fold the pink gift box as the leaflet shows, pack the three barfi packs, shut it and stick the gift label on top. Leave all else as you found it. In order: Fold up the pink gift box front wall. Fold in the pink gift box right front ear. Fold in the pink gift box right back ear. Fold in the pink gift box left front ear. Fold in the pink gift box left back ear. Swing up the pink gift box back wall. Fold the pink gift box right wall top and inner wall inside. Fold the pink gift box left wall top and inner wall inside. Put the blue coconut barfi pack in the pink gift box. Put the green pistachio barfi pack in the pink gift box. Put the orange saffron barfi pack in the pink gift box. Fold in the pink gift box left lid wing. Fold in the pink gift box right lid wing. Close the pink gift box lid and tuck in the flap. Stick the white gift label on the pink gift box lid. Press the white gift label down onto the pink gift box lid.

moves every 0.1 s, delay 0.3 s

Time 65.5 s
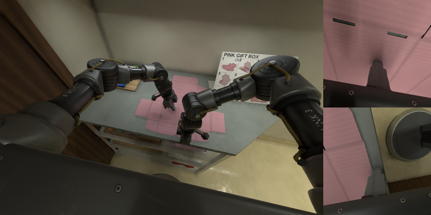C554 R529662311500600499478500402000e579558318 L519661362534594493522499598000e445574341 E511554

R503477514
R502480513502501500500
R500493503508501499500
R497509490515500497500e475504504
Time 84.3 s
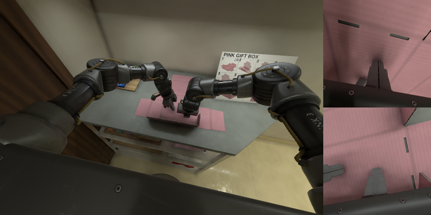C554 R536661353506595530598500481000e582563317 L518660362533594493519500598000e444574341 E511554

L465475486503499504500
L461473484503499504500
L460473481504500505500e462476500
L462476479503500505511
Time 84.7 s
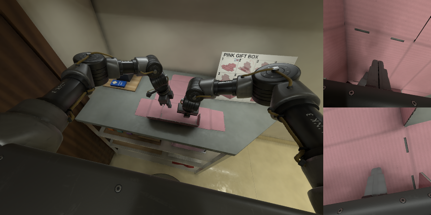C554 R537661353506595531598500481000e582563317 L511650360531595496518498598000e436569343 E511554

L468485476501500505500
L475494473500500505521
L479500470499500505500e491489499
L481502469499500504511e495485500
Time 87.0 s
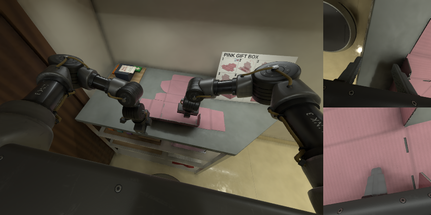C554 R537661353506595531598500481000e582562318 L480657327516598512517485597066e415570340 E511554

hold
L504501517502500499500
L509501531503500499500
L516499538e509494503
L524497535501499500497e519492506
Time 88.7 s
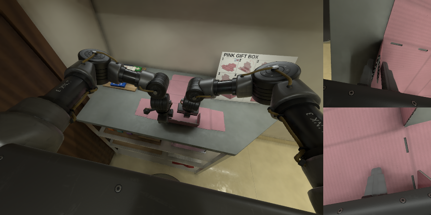C554 R537661353506595531598500481000e582562318 L507654339516598515517482597013e440567343 E511554

L501499498498501500497
L501499498498501500497
L501499498497501500497
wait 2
L501492498497501500517
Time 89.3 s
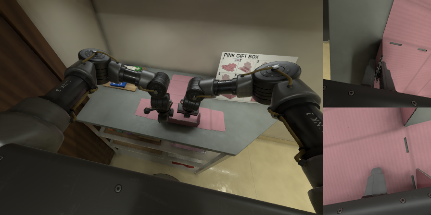C554 R537661353506595530598500481000e582562317 L507654339516598515516483597011e441566343 E511554

L500485498497501500529
L498478501496501500500
L496480507496501501500
L492476515495501501500e492471503
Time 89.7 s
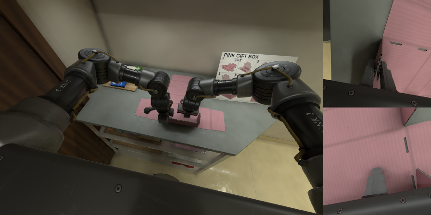C554 R537661353506595530598500481000e582562317 L508652338516598513516484597021e441566343 E511554

L488473521495502501490e489464503
L487479523496508502460
L487491522498515502500
L488500523500519503500
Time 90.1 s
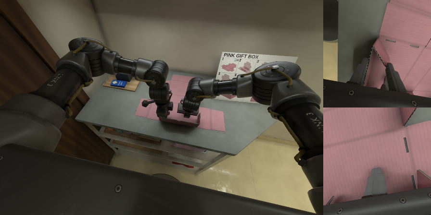C554 R537661353506595530598500481000e582562317 L505642341516598508518489598040e438558344 E511554

L487503524501520503500
L488504524501520503500
L487504523501520502500
L487505523502520502500
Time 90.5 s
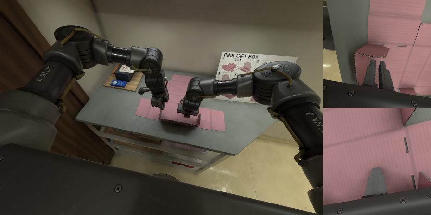C554 R537661353506595531598500481000e582562318 L500638349513599504538491592001e434550345 E511554

L487505523502520502500
L488505524501520503500
L488505524501520503500e503492500
L489506523501520502500
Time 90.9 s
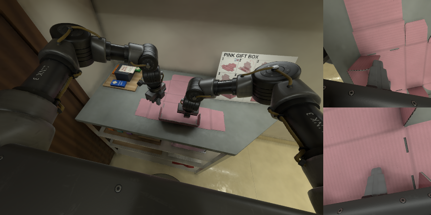C554 R537661353506595530598500481000e582562318 L494639357511599503562491578000e432548345 E511554

L490507523501520502500
L491511524502520503500
L493513526503520503500
L494515527503520503500
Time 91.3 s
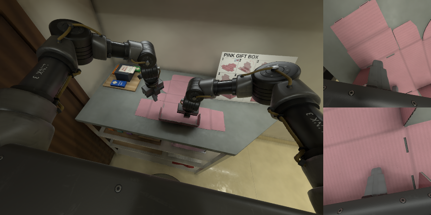C554 R537662353506595530598500481000e582562318 L489640366509600502582492557000e432546345 E511554

L495517527503520503500
L496519527503520502500
L497520527503519502500
L497519528503519503500
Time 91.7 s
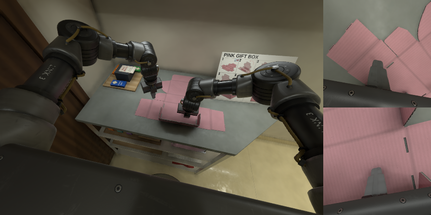C554 R537662353506595530598500481000e582562318 L486645375505600503595494532000e436547345 E511554

L498519527503520503500
L497519526503520503500e516517497
L498520525503519502500e514523497
L498521519502513501500e511523497
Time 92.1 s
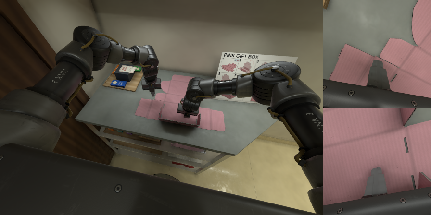C554 R537661353506595530598500481000e582562317 L485652385503600506600497505000e443551345 E511554

L499521512502507501500e508520497
L500517506e506513498
L501512503
L504507502500500500500
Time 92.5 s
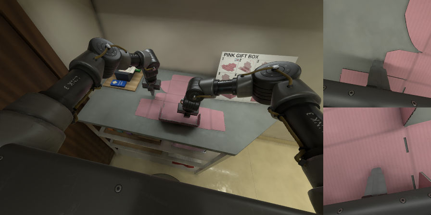C554 R537661353506595530598500481000e582562317 L484659393502600509598500482000e449559343 E511554

L508505501
L510504500
L510504501
L508504501
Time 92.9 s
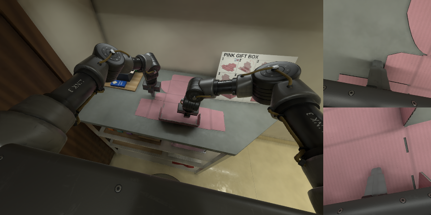C554 R537661353506595531598500481000e582562318 L484662393501599510598501481000e452563343 E511554

hold
hold
L505498502
L505491502501501499500
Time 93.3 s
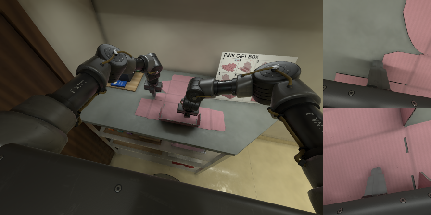C554 R537661353506595531598500481000e582562318 L486662393501599510598501481000e454563343 E511554

L507484502
L510481501502500498500
L512480500
L512483501501500497500
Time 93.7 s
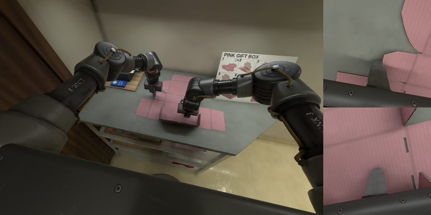C554 R537661353506595530598500481000e582562317 L486660393501599511598501480000e453562343 E511554

L502496503499500492500
L490512505496500485500
L484525506493500482500
L487530506493500483500
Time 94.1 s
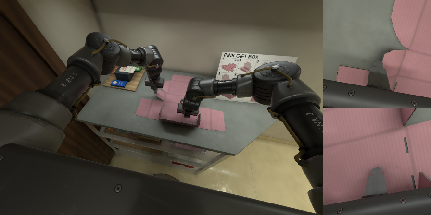C554 R537661353506595531598500481000e582562318 L489652392503599514598500481000e450555344 E511554

L500522503496500488500
L512510501499500492500
L517495500500499492500
L514486500500499491500
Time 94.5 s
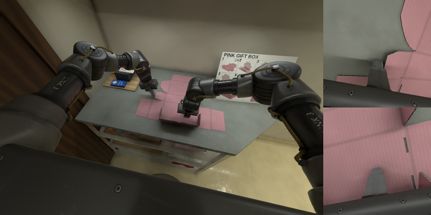C554 R537661353506595530598500481000e583562317 L484661393525597506595476482000e438562344 E511554

L519480499501499491500
L525480498501499494500
L532484497502499497500
L536489497503499500500
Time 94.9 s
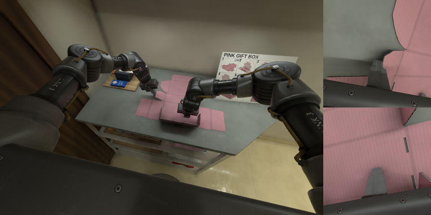C554 R537661353506595530598500481000e582562318 L489657393535593507592466482000e432564344 E511554

L533496495504499502500
L531500494504499505500
L529507494503500509500
L529514496502500512500
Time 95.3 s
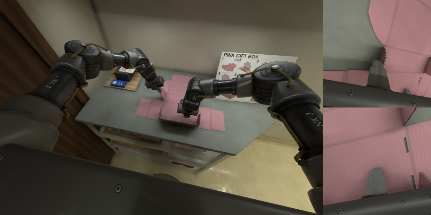C554 R537661353506595531598500481000e582562318 L500650391538592511592464482000e432561344 E511554

L526521497502500515500
L522524498503500516500
L517522499502500517500
L513517500501500516540
